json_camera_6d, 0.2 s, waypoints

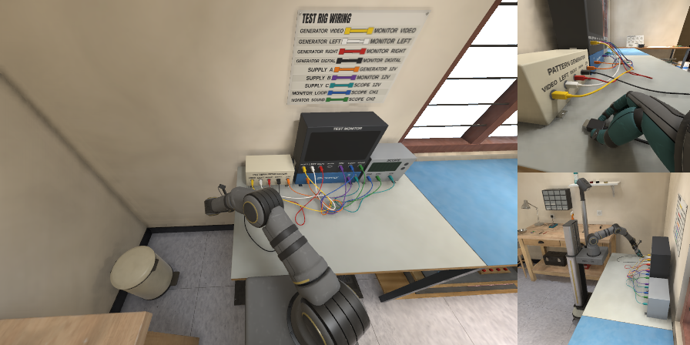R -57 132 867, 11 -1 99, 99 10 -11, 6, tips 13 26 104, 14 54 105, 6 37 58. Base. Head -3 45. Camera 718, 0 -71 -71
{"arm": {"position": [-0.057, 0.132, 0.867], "rotation": [0.099, -0.995, -0.020, 0.989, 0.100, -0.107], "gripper": 0.006, "thumb": [0.013, 0.026, 0.104], "index": [0.014, 0.054, 0.105], "middle": [0.006, 0.037, 0.058]}, "base": [0.000, 0.000, 0.000], "head": [-0.053, 0.784]}

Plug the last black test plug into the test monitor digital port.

{"arm": {"position": [-0.058, 0.119, 0.845], "rotation": [0.099, -0.995, -0.020, 0.989, 0.100, -0.107], "gripper": 0.000, "thumb": [0.014, 0.039, 0.100], "index": [0.015, 0.041, 0.101], "middle": [0.006, 0.037, 0.056]}, "base": [0.000, 0.000, 0.000], "head": [-0.055, 0.784]}
